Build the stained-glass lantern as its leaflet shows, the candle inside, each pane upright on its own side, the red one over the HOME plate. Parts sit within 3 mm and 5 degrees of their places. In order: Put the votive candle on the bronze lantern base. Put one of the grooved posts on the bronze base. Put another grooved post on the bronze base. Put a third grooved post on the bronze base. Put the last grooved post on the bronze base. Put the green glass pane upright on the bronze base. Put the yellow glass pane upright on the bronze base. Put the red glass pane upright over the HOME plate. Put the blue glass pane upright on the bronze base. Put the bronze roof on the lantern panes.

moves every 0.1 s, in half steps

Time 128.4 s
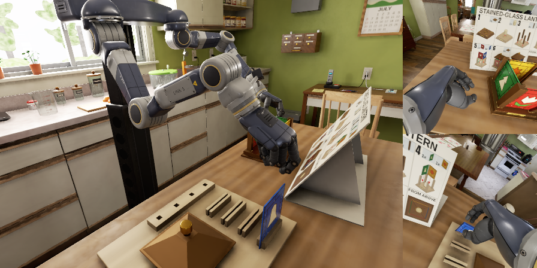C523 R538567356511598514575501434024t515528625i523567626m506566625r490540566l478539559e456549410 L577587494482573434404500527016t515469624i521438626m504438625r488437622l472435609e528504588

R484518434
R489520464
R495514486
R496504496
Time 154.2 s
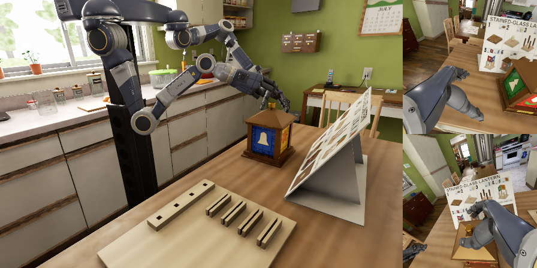C523 R553545452566559547561495421073t515502625i525592626m505590626r490541563l480536560e442568444 L582580509482573434404500527096t515512623i521394624m504394625r487394622l472397603e527489589

R407478495t500486499r500500502l500501500 L498494507
R412480495t500493499i500506499m501508500l500501500
R422482497l500501500
R442488498l500501500
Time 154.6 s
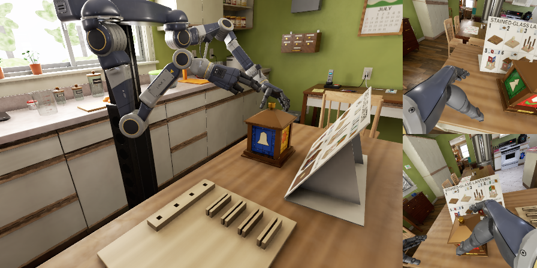C523 R534540451566558547561495421096t515488623i524605625m506606626r490541565l479537560e431571446 L582579510482573434404500527096t515512623i521394624m504394625r487394622l473399604e527488589

R462494497l500501500
R479498497l500501500
R489500499l500501500
Rl500501500
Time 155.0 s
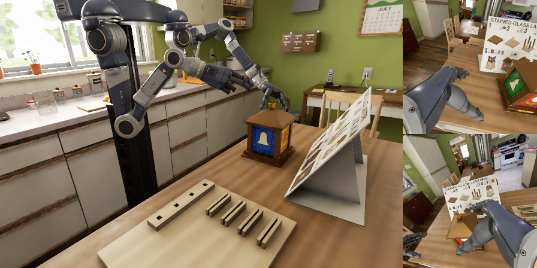C523 R529540451566559547561495421096t515488623i524605625m506606626r490541565l479538560e427571447 L582579510481573434404499527096t515512623i521394624m504394625r487394622l473399604e527488589

hold
hold
hold
hold
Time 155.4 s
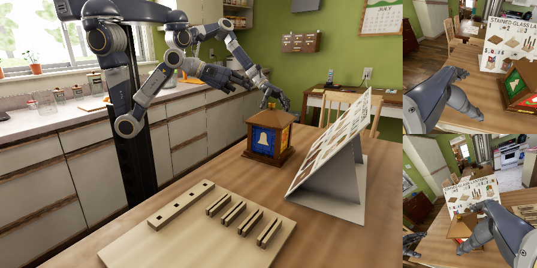C523 R529540451566559547561495421096t515488623i524605625m506606626r490541565l479539560e427571447 L582579510481573434404499527096t515512623i521394624m504394625r487394622l473399604e527488589

L496498498
hold
hold
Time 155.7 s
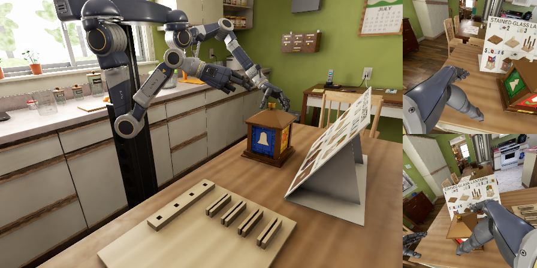C523 R529540451566559547561495421096t515488623i524605625m506606626r490541565l479539560e427571447 L582579510482573434404499527096t515512623i521394624m504394625r487394622l473399604e527488589

hold
hold
hold
hold
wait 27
done
